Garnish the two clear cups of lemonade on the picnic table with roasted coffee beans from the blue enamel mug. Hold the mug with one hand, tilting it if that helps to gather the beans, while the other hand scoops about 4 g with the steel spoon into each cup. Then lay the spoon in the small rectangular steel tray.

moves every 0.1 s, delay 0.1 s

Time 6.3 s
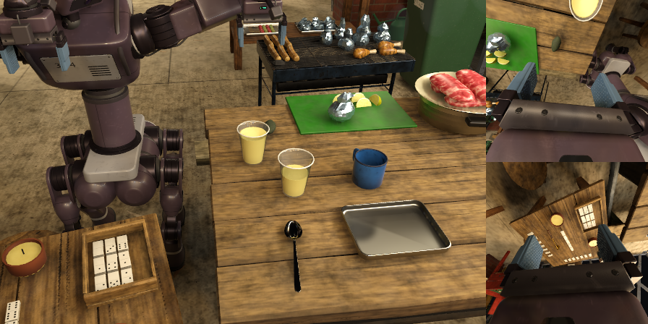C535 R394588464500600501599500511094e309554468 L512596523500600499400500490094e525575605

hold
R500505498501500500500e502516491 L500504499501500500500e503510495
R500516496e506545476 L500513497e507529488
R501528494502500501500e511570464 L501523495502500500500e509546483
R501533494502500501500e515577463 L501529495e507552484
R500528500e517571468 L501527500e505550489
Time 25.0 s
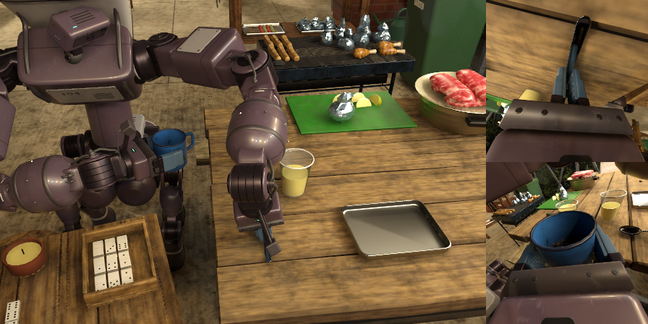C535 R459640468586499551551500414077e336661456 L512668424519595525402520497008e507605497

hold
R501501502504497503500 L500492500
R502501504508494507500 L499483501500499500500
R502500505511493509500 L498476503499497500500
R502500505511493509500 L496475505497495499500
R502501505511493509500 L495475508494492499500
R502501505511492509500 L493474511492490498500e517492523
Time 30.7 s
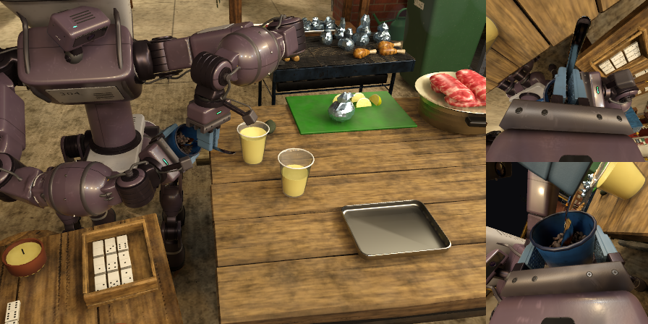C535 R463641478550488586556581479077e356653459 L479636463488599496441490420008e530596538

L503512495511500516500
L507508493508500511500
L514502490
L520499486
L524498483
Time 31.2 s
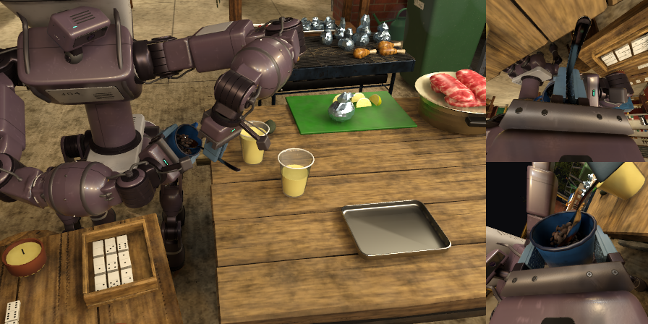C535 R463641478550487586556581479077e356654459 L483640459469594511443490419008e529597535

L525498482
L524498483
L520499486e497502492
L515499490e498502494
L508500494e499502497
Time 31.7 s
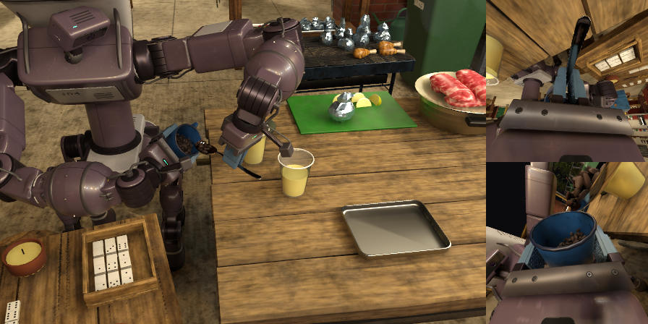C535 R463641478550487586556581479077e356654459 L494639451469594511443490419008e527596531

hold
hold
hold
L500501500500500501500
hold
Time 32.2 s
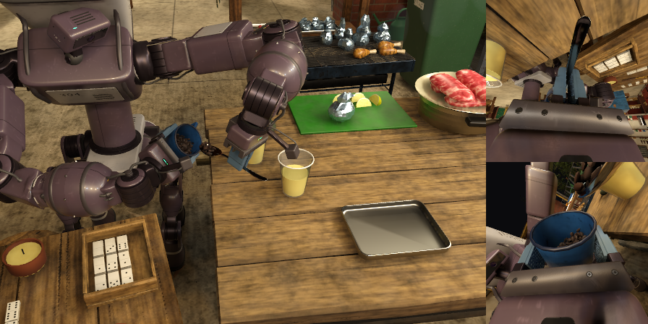C535 R463641478550487586556581479077e356654458 L496640449469595510443490418008e527597530

hold
hold
hold
hold
L505499501500499500500
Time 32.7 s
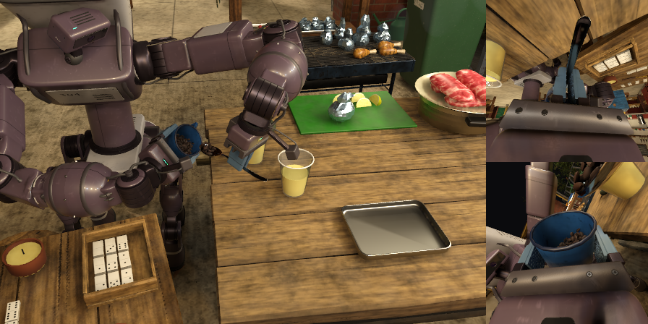C535 R463641478550487586556581479077e356654458 L496640450469594510443490419008e527597530

L511498503
L522497505500498500500
L531497506500497500500
L539497506500496500500
L542497506500496500500
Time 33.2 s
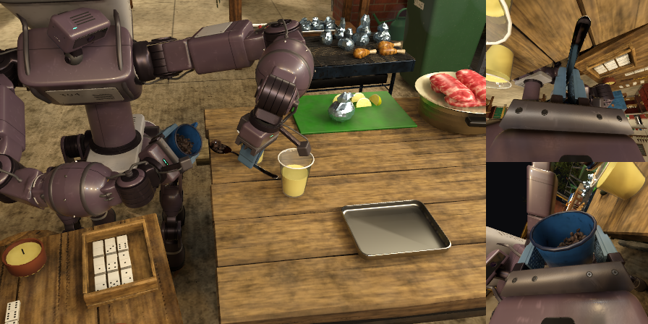C535 R463641478550487586556581479077e356654458 L504639451468594509445490417008e528597533

L544498505500495499500
L544499504500495499500
L544500502499495499500
L545500500499496499500
L545501499499496498500
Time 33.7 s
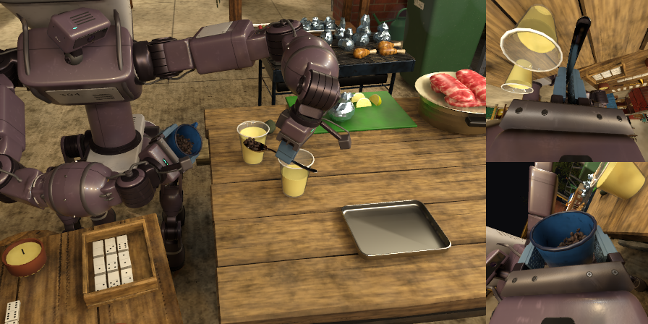C535 R463641478550487586556581479077e356654458 L526638453468595506452490413008e530598536

L544503497499495497500
L540503496499495497500
L535503495499496497500
L526502495499498497500
L517502497499498498500
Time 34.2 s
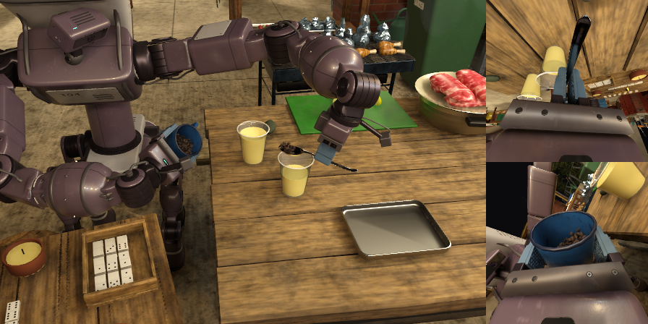C535 R463641478550488586556581479077e356654458 L547639452472596503458490410008e528598531

L508501498499499499500
L503500499
hold
hold
L500497500493500499500
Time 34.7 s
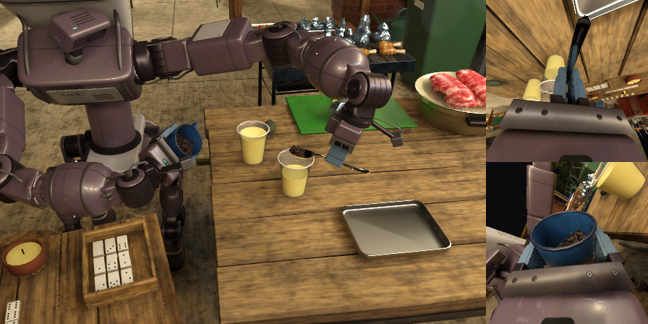C535 R463641478550487586556581479077e356654458 L552639451474596501459490409008e527598529

L501494500485500497500
L502491502481500496500
L501491501480500496500
L500492501481500497500
L501492502481500497500
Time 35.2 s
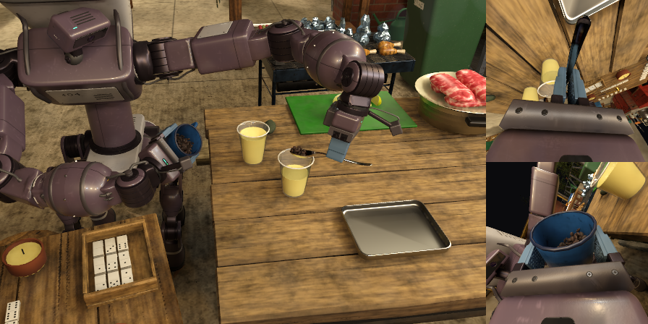C535 R463641478550488586556581479077e356654458 L552637451478595479458472414008e531600541

L501492503481500497500
L500493503480499497500
L500493504480499497500
L500493505481500496500
L500493506481500496500e502514530
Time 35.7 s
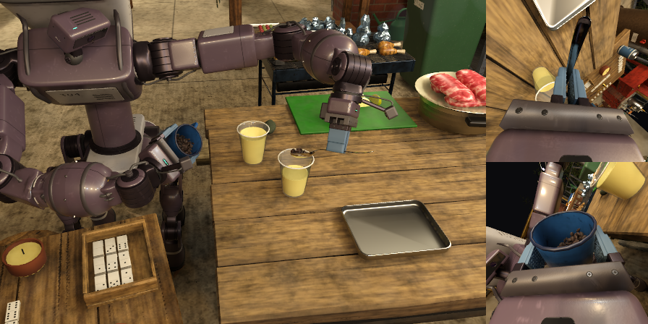C535 R463641478550487586556581479077e356654458 L552633453484584449456447427008e535607558

L499494506481500496500e500513531
L499494507481500497500e499517531
L499494508481500497500e499521527
L499493508480500497500e498523526
L499494510481500496500e496523526
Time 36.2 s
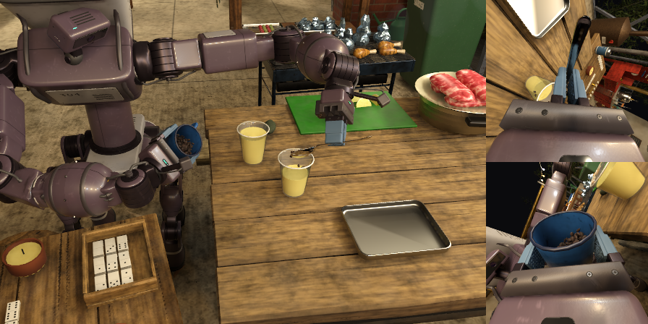C535 R463641477550487586555581479077e356654458 L552630455489564424452429448008e535616573

L498497509481500496500e495526525
L499498508481500496500
R500497500500500500500 L498494510480500497500
L498493511482500497500
L495487504490500497500
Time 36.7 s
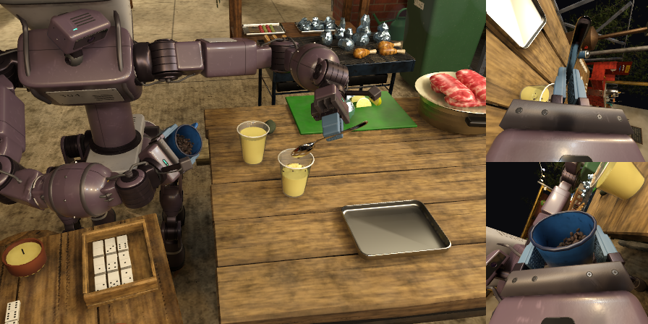C535 R463641478550488586556581479077e356654458 L551627461492536407447419473008e532629585

L490478499501500497500
L473476495513499496500e505467493
L458484491522497494500e506456486
Re500499501 L450492488527496492500e507454475
L447494487529496491500
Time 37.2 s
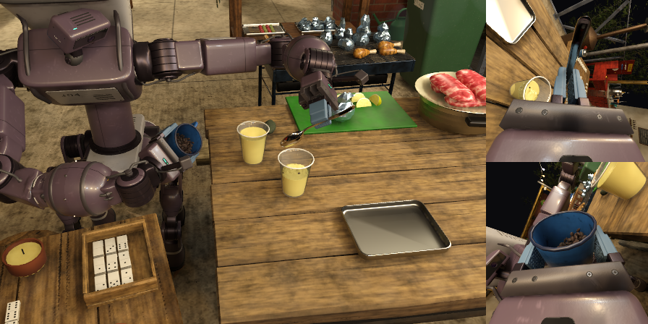C535 R463641478550487586555581479077e356655458 L541619460496542409442425468008e533623585

L446492489528495491500
L446496489529495491500
L446498486529496491500
L447497488529496491500
L448498490528496492500
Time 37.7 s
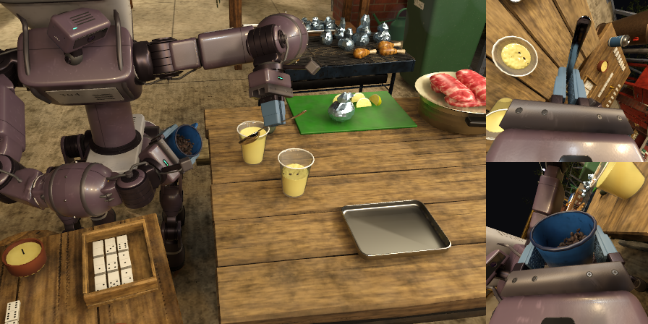C535 R463641478550487586555581480077e356654458 L515617454511579440437460434008e534604561

L451502493525496493500
L459509501517498495500
L470513509508499497500
L484510510
hold
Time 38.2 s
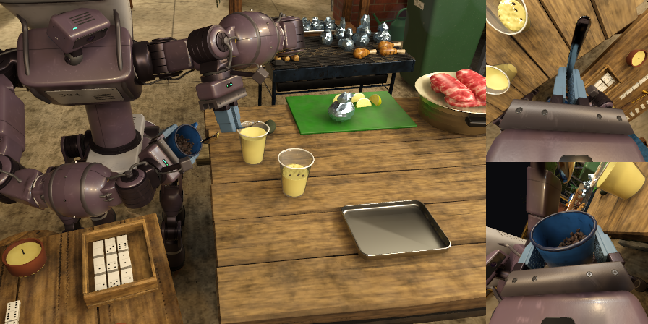C535 R463641478550487586555581480077e356654458 L493619452523593471438492422008e529595536

L499501500
hold
hold
L493508505499500499500
R500500500 L486515510498500497500
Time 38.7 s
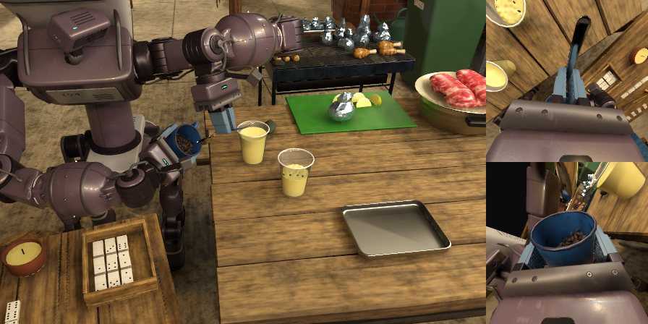C535 R463641478550487586555581479077e356654458 L491620453523593472438492422008e529595536

L481518514497500496500
L481516514497500496500
L482515513498500497500
L484513511499500497500
L485512510
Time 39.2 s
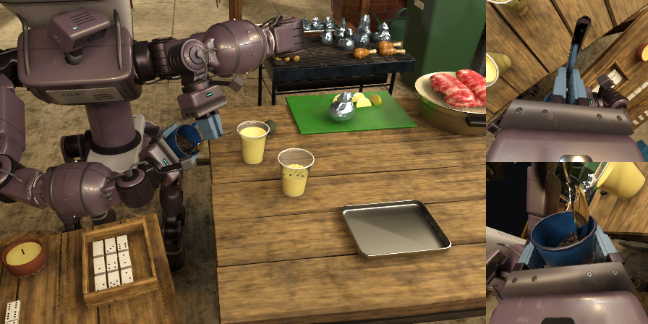C535 R463641478550487586555581479077e356654458 L483628459528590468437492422008e529596536

L487511509
L489508508
L492506505500500501500
L496505502502500504500
L500506500506500508500
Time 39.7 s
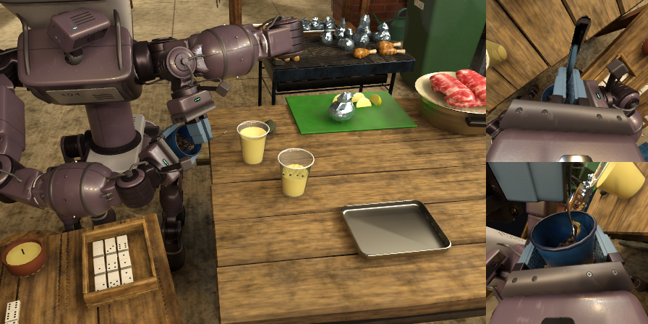C535 R463641478550487586555581479077e356654458 L477633463529590468437492422008e529596535

L502506497508500512500
L501507496510500515500
L500507496511500516500
L499508497511500516500
L498508499511500516500
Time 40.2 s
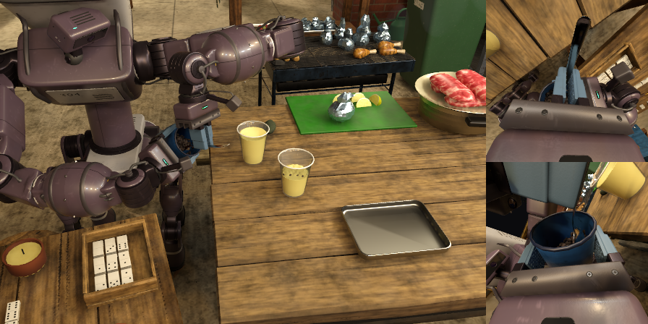C535 R463641478550487586555581479077e356654458 L477636462510598481439491421008e529597536

L498507500510500515500
L499502501507500510500
L500496501
L503491499
L506491497500500501500
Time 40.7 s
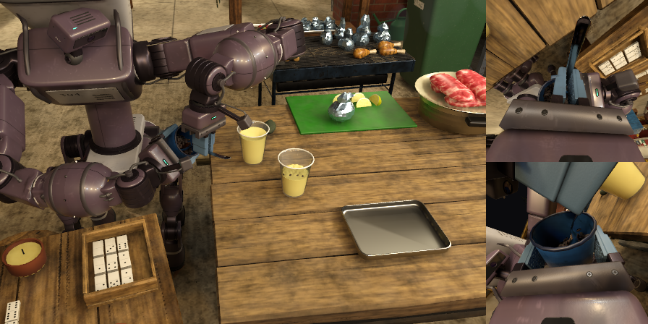C535 R463641478550487586555581479077e356654458 L476638462491599495441490420008e529597536

L507498496504500505500
L507505498508500511500
L506511499511500515500
L506512500511500516500
L509508496508500511500
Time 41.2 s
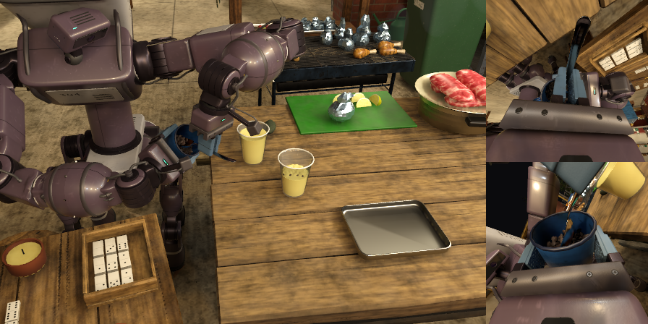C535 R463641478550487586555581479077e356654458 L479638461478598503442490419008e529597536

L514502491
L520499486
L524498483
L525498481
L524499483500500500500
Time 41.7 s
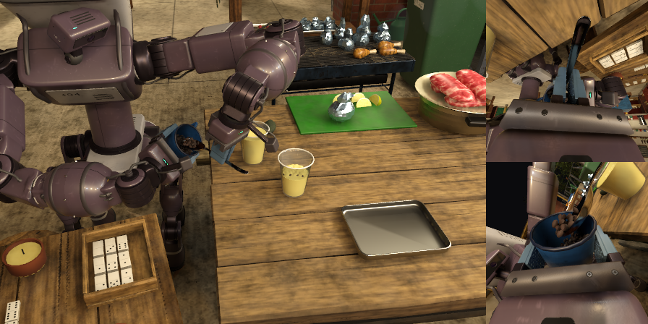C535 R463641478550487586555581479077e356654458 L487640456469595510443490418008e529597533

L520499486
L515499490
L508499494
hold
hold
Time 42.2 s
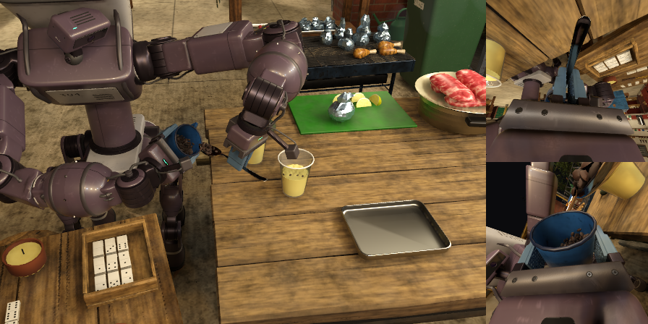C535 R463641478550487586555581479077e356654458 L496640450469595510443490418008e527597530

hold
hold
hold
hold
L489502508
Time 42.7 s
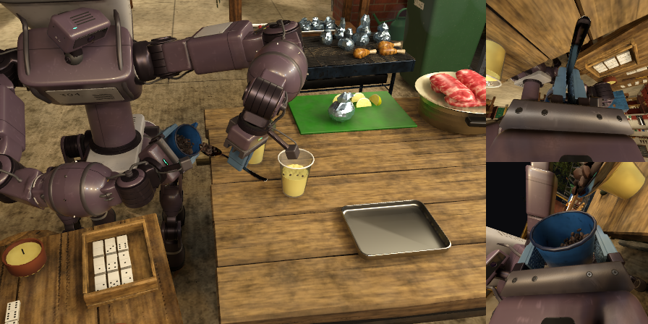C535 R463641478550487586555581479077e356654458 L496640449469595510443490418008e527597530

L478503516
L474503519499500499500
L478501516497500497500
L485498511495500494500
L491494507493500490500
